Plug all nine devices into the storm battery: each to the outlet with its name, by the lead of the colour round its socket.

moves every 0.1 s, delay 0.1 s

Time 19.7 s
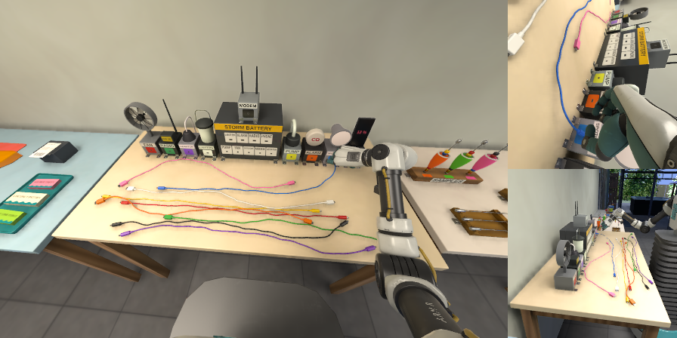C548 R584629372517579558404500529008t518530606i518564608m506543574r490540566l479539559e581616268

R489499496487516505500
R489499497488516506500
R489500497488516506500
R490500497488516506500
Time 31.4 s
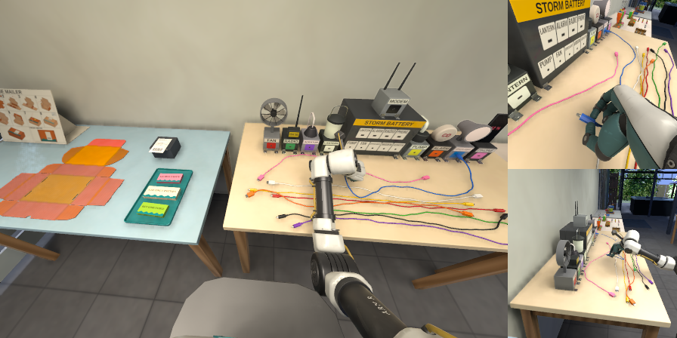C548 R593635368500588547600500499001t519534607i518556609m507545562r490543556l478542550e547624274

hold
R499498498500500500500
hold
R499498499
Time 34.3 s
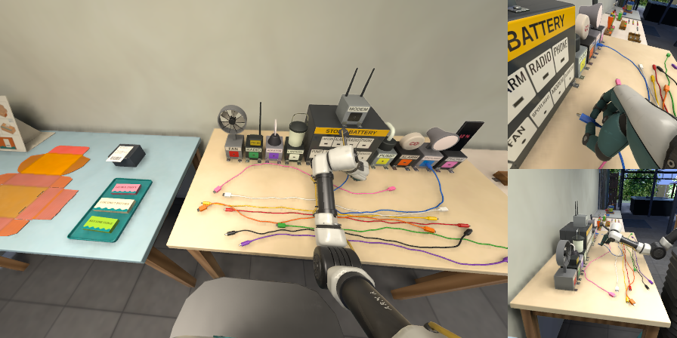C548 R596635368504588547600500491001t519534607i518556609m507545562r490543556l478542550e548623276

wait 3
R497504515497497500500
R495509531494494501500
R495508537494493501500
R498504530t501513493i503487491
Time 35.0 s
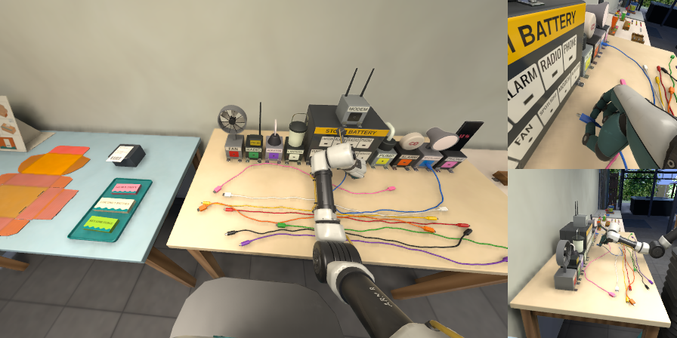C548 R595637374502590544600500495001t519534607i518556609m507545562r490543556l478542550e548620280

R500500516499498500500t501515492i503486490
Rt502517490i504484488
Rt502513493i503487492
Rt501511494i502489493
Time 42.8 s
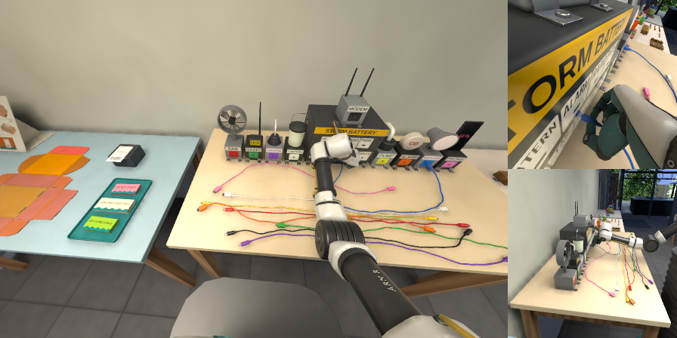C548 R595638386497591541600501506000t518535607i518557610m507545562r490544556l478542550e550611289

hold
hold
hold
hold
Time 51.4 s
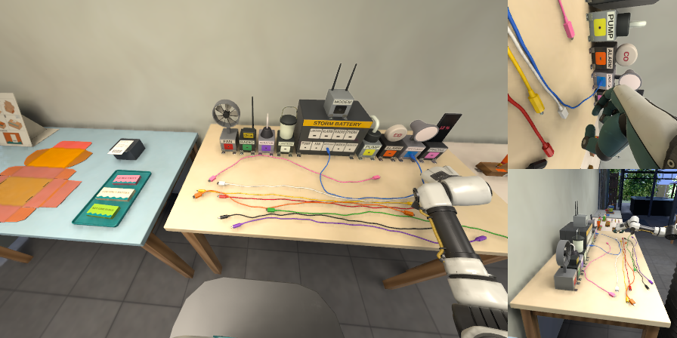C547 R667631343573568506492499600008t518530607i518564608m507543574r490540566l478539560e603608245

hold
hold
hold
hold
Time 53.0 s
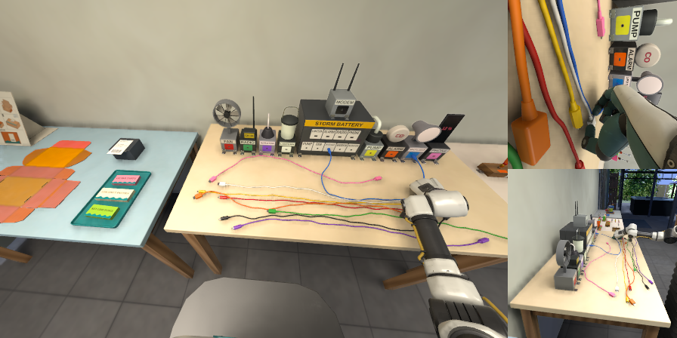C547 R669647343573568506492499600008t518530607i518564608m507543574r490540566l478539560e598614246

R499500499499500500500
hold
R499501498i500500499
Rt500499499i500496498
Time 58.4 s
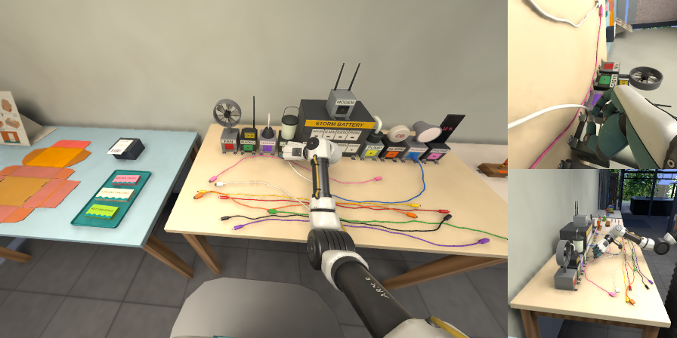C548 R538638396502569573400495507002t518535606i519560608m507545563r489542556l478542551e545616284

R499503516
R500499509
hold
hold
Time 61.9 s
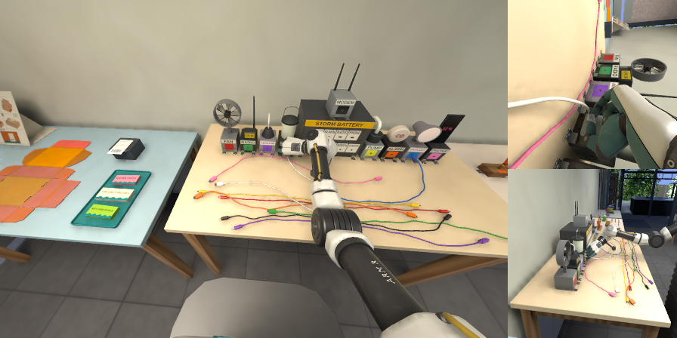C548 R538640406500568573401492507003t518534606i518559608m507545563r489542556l478542551e548605294

Rt500496501i500505501
Ri500503500
Ri500502500m500499504r500498502l500499501
Rt499500500m500499506r500498506l500499503
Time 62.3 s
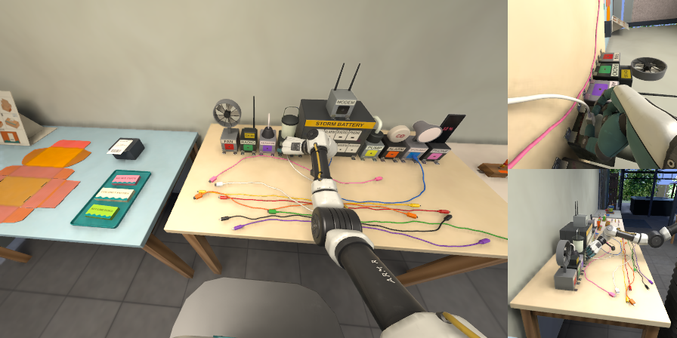C548 R538640406500568573401492507009t519530607i519564608m507545563r490542556l478542551e548605294

Ri499500500m500500506r500500505
Rm500500506r500500504l501499506
Rm500500505l501499503
R499496497m500500504r500500502l500500503
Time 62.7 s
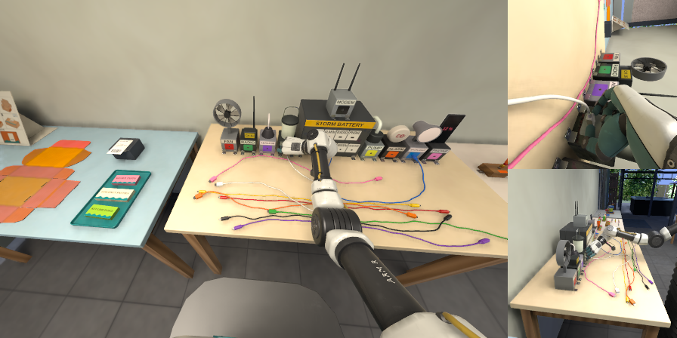C548 R538640406500568573401493507008t518530607i518564608m507544571r490541562l478540556e547605294

R498493494r500500502l500500502
R498487489
R497482483r500500502
R498478479r500500502
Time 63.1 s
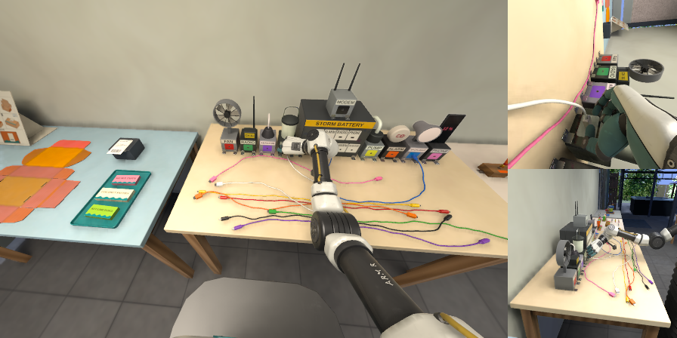C548 R538637404500568574401493507009t518530607i518564608m507544574r490541564l478540559e547607292

R498479478l501500501
R498485486r500499501
Rl501499501
R499498499
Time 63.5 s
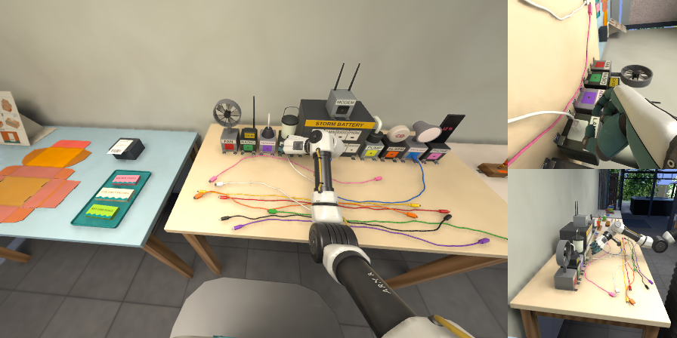C548 R538631397500568574401493507009t518530607i518564608m507544574r490540566l479540559e546613287

hold
hold
R503491484500502499500
R509486470500504499500
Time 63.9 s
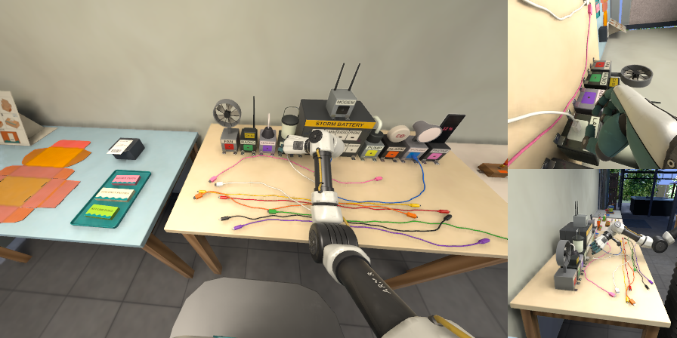C548 R538631397500568573401493507009t518530607i518564608m507544574r490540566l479539560e546613287

R523488460500509499500
R537495461500513499500
R546500463500517499500
R548501465500519499500
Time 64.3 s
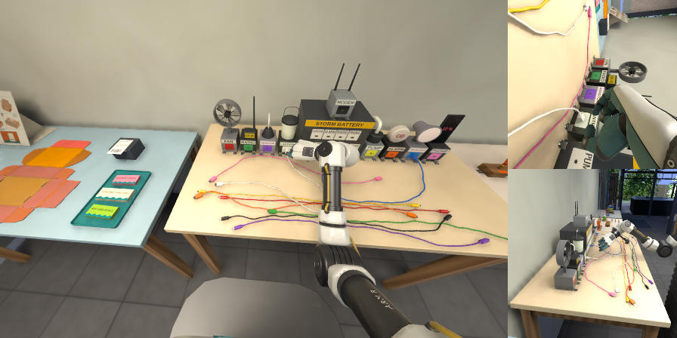C548 R549628383511568573402494520009t518530607i518564608m507544574r490540566l479539560e549622277

R546502467499520499500
R545502468499521498500
R545501468499522498500
R544501469499522498500
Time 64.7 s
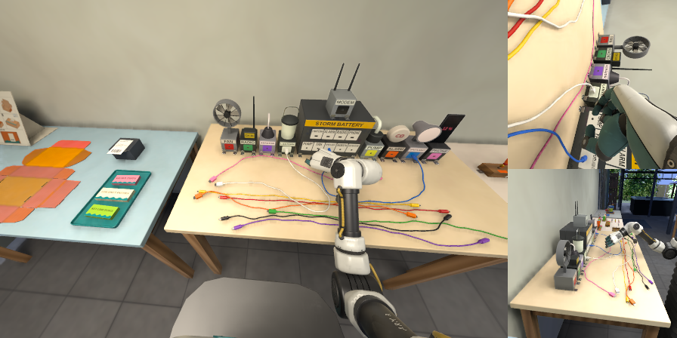C548 R567629370530568567411496545009t518530607i518564608m507544574r490540566l479539560e558629262

R544501469499522498500
R544502469499522498500
R546502468499522498500
R547502468499521499500
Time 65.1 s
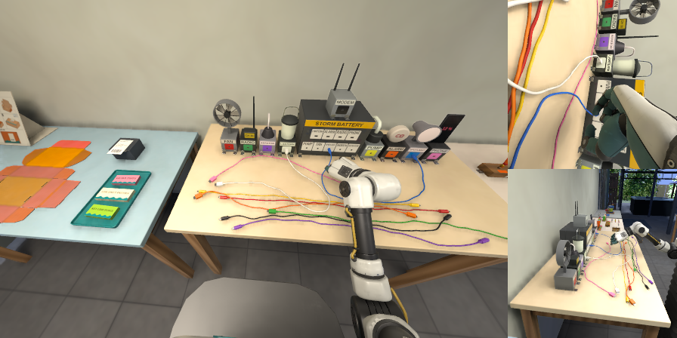C548 R585630358549568554428498569009t518530607i518564608m507544574r490540566l479539560e566632250

R548501468499520499500
R549502467499518499500
R545501469499515499500
R540501472499512499500
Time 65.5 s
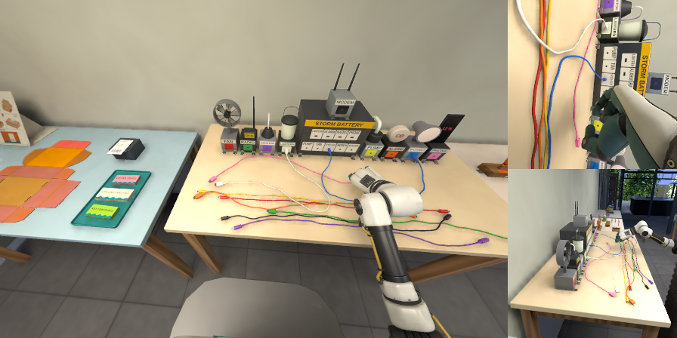C548 R605631345562568539447499585009t518530607i518564608m507544574r490540566l479539560e581628237

R525500483
hold
R500499499
R498499500
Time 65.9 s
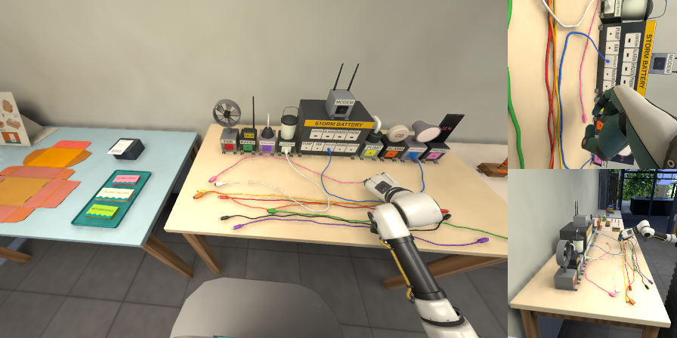C547 R613632339565568533454500589009t518530607i518564608m507544574r490540566l479539560e593620227

hold
B500498500
B499494500
B497487500
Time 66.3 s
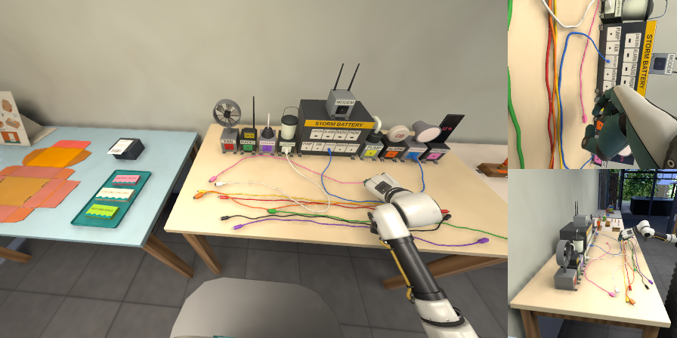C547 R614632339565568533454500589009t518530607i518564608m507544574r490540566l479539560e594620227

B495479500
B494472500
B493467501
B491462501
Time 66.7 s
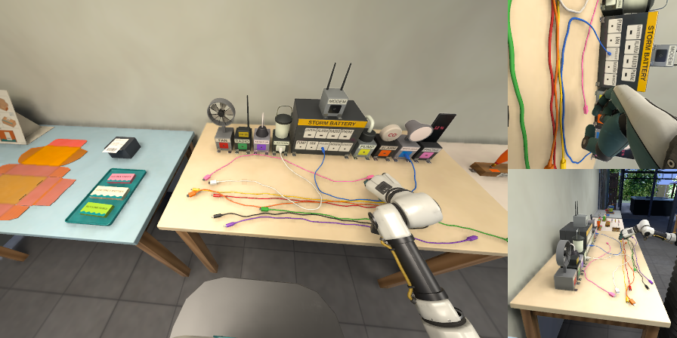C548 R614632339565568533454500589009t518530607i518564608m507544574r490540566l479539560e593620227

B490458501
B490455500
B490453500
B490454500
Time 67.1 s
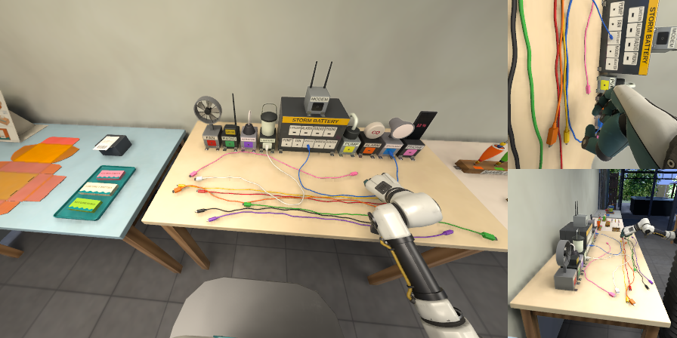C547 R614632339565568533454500589009t518530607i518564608m507544574r490540566l479539560e592620228

B490454501
B490456501
B491459501
B492463500
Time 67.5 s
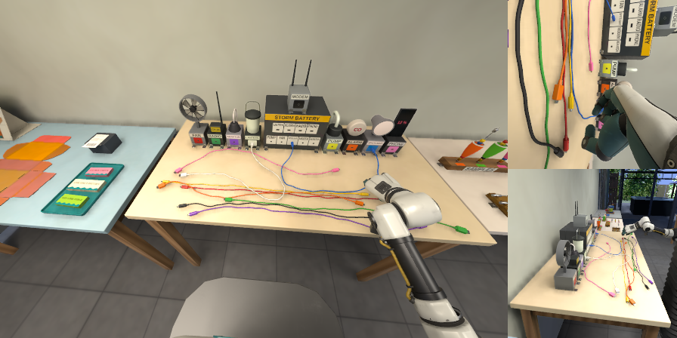C547 R613632339565568533454500589009t518530607i518564608m507544574r490540566l479539560e591620228

B493469500
B494475500
B495481500
B497488500
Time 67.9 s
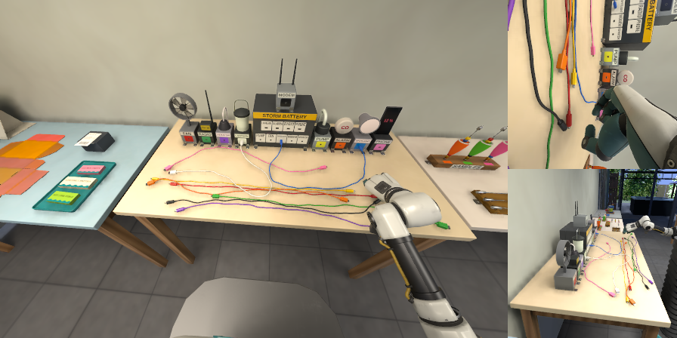C547 R613632339565568533454500589009t518530607i518564608m507544574r490540566l479539560e591621228

hold
hold
hold
hold
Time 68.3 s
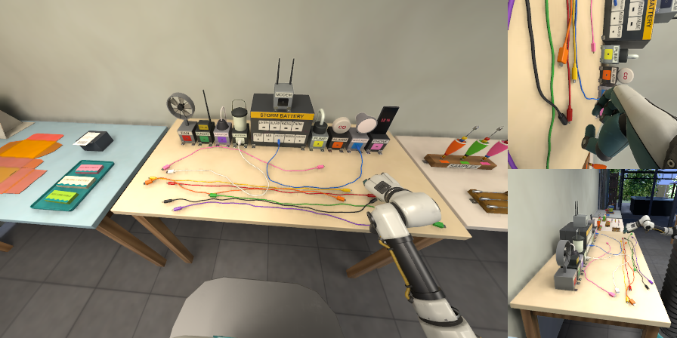C547 R613632339565568533454500589009t518530607i518564608m507544574r490540566l479539560e593621227

hold
hold
hold
hold
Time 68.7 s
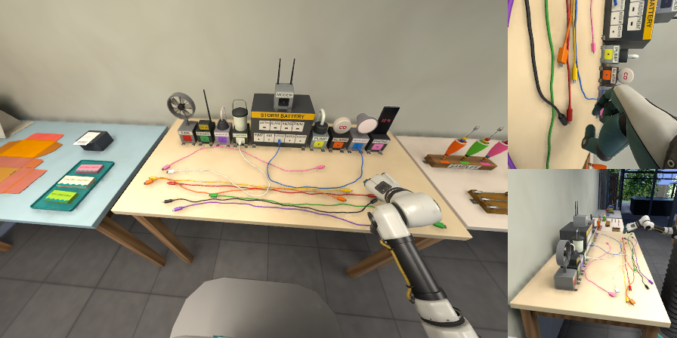C547 R613632339565568533454500589009t518530607i518564608m507544574r490540566l479539560e593620227

hold
R501512499
R504525498
R505533498
R503529499
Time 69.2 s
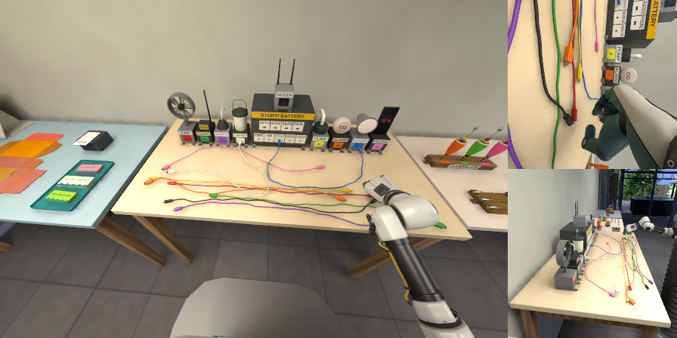C547 R614637339565568533454500589009t518530607i518564608m507544574r490540566l479539560e592622226

R501524499
R499518499
R499509500
hold
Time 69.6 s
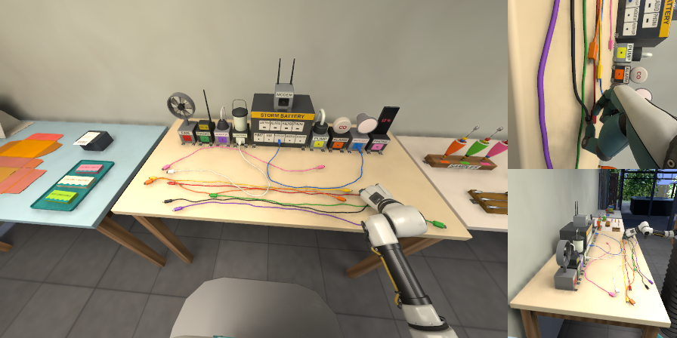C547 R615647338565568533454500589009t518530607i518564608m507544574r490540566l479539560e588625224

hold
Rt500505500i501495500
hold
Ri500494500
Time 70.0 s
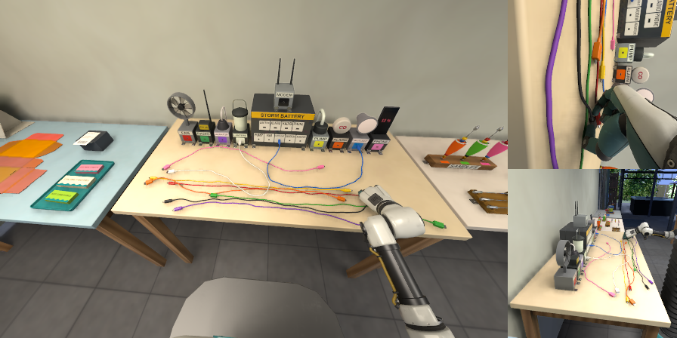C547 R615648338565568533454500589007t517531607i518563608m507544574r490540566l479539560e587625224

Ri500494500
Rt500497499i500499499
Rt501506496i502492495m500500499r500501499l500500498
Rt502515491i503485490m500500497r500500497
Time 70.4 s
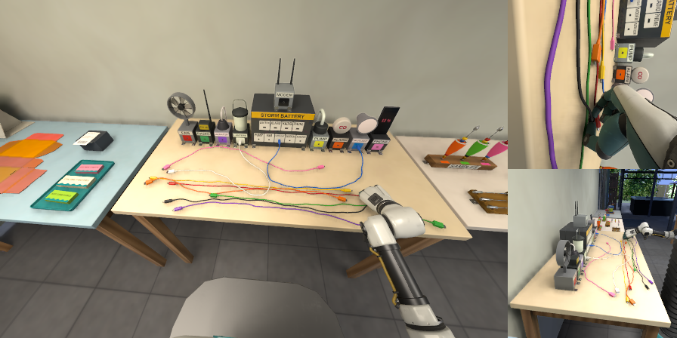C547 R615647339565568533454500589003t517533607i518558609m507544574r490540566l479539560e587625224

Rt502518491i503483490l501500497
Rt502515492i503485491m500500497r500500497
Rt502517490i502483489m500500497r500500497l501501497
Rt503519488i504481487m500500497r500500497
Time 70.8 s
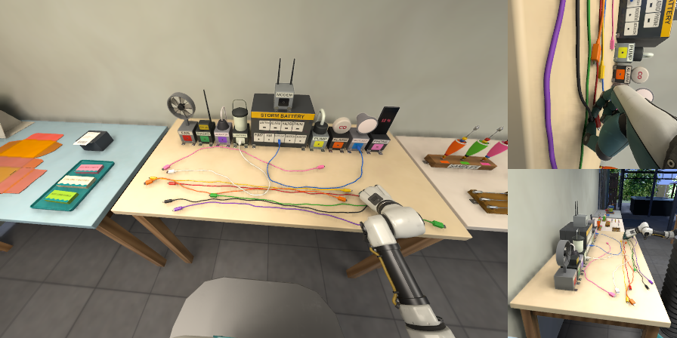C547 R615647339565568533454500589001t518534606i519558608m507544571r490540563l479539557e587625224

Rt503520487i505480486m500500497r500500497l500500498
Ri504480486m500500497r500501497l500500498
Rm500500497l500500498
R499491502t502521487m500500497r500501498l500501498
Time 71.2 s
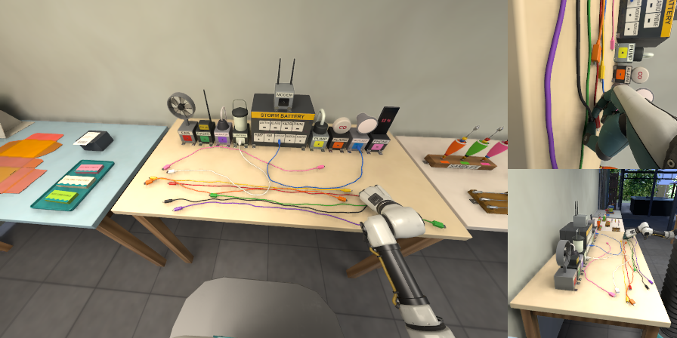C547 R615647339565568533454500589001t518534607i518558608m507544567r490540559l479539554e587625224

R497476505
R493467518500499499500t502519488i504481487m500501498r500501498l500501499
R488472535500496500500t501515491i503485491m500501498l500501498
R482483548500490500500t501510494i502489494r500501498
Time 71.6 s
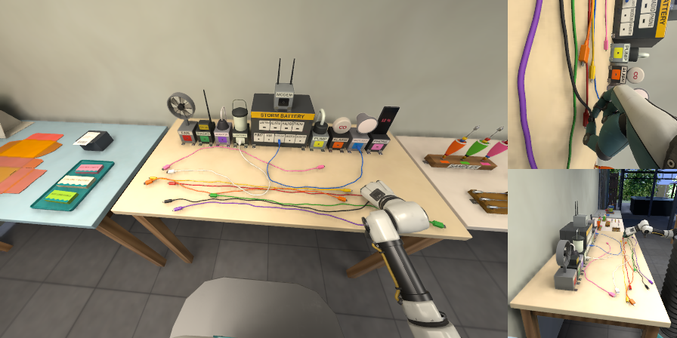C547 R615641341565568533454500589001t518535607i519558608m507544564r490541557l478540552e588624228

R479490551500484500500r500501499l500501499
R477493546500480500500t501511494i502488493r499502499
R476493538501479500500t501513493i502486492
R473493530501478500500t501515491i503485490
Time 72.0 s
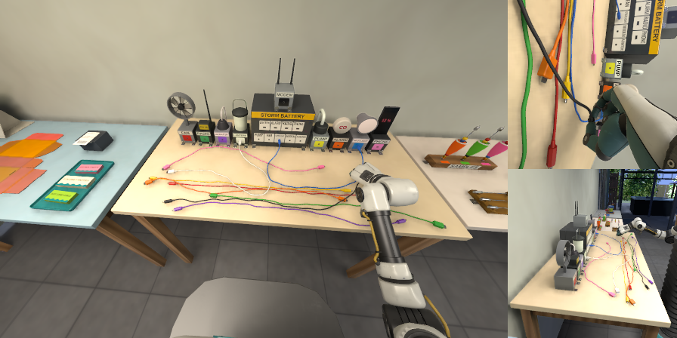C548 R608637359558568544439501579002t518534607i518557609m507545562r490543556l478542550e580627247

R470492524501478500500t502517490i504483489
R468492519500478500500t502519488i503481487
R467491518500478500500t503521486i504480485
R466491516500478501500
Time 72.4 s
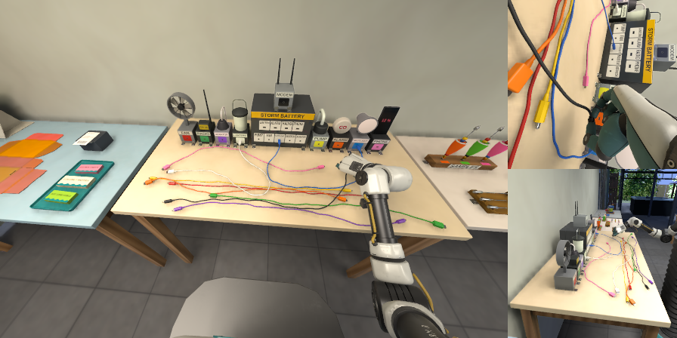C548 R596634371543568559419500559002t518534607i518557609m507545562r489543555l478542550e578624257

R465491517500478501500
R464491517500478500500
R461490519500478500500
R459489520500480500500
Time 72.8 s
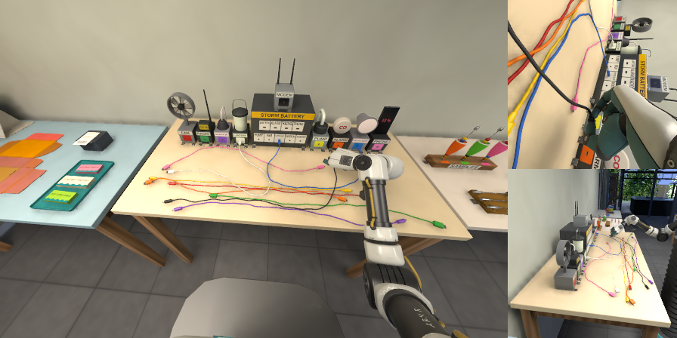C548 R583632378524568569406500533002t518534607i518557609m507545562r489543555l478542550e575621266

R458489521500483500500
R465491516500487500500t502517490i504483489
R480494508t501513493i503487492m500500499
Rt501511494i502488493
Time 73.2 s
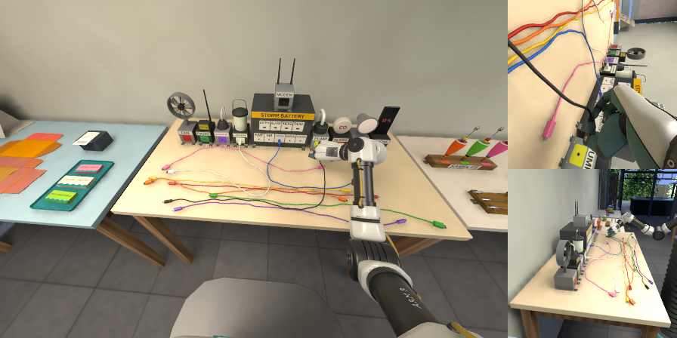C548 R567629386507568573400500510002t518534607i518557609m507545562r489543555l478542550e567616278

Rt501510494i502489494m499500500
Rm500500501
B501501500
B505508500
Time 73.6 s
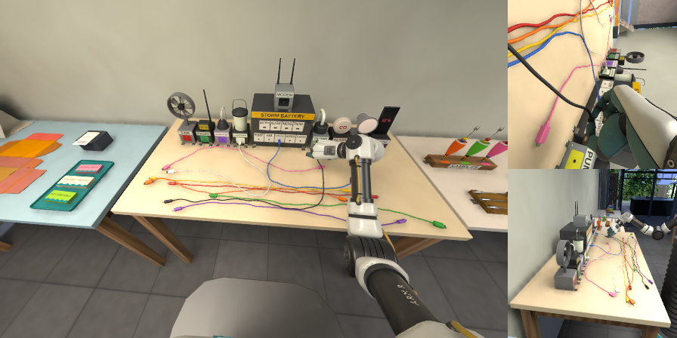C548 R566628386506568573400500508002t518534607i518557609m506545562r489543555l478542550e567616279

B512521499
B519535498
B525544497
B526547497
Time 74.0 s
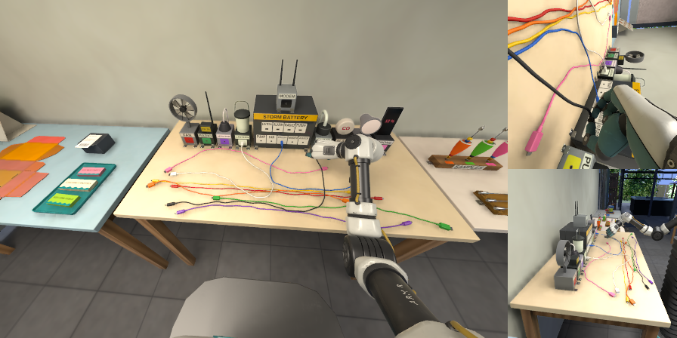C547 R564628387506568573400500508002t518534607i518557609m507545562r489543555l478542550e563616281

B524542497
B517531498
B509515499
hold
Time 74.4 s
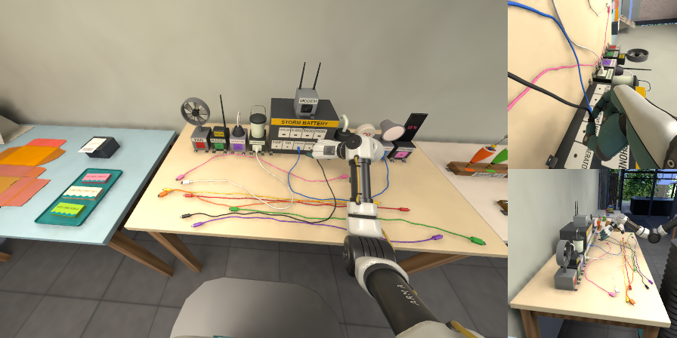C548 R567628386507568573400501508002t518534607i518557609m507545562r489543555l478542550e569616277

hold
hold
hold
hold
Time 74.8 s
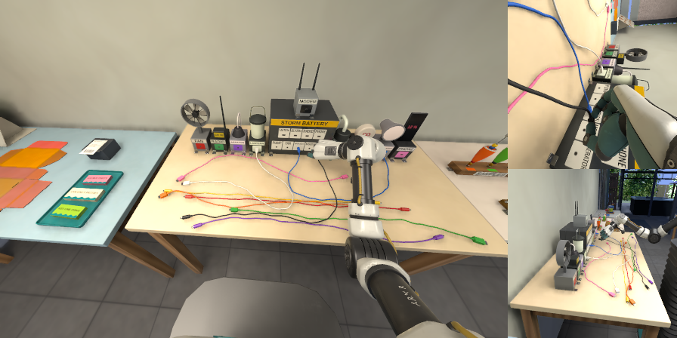C547 R566628386506568573400500508002t518534607i518557609m507545562r489543555l478542550e566616279

hold
hold
hold
hold
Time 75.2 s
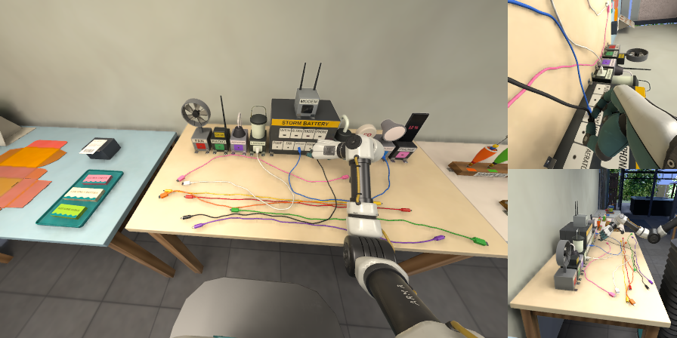C548 R566628386506568573400500508002t518534607i518557609m507545562r489543555l478542550e567616279

hold
R497507507500499500500
R496516516
R496521522500498500500
